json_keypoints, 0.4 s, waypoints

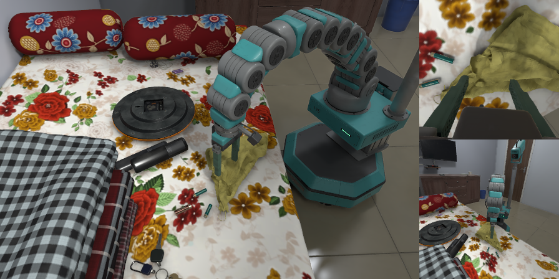R 697 129 67, -1 -1 -100, -95 -32 1, 63. Camera 1035 641 771, -34 -62 -70, -87 49 -1
{"arm": {"points": [699.0, 129.7, 187.3, 736.8, 142.1, 66.7, 658.1, 115.8, 67.9]}}

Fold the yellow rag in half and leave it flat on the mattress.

{"arm": {"points": [705.7, 125.4, 191.0, 742.3, 126.3, 70.4, 665.8, 123.1, 71.5]}}
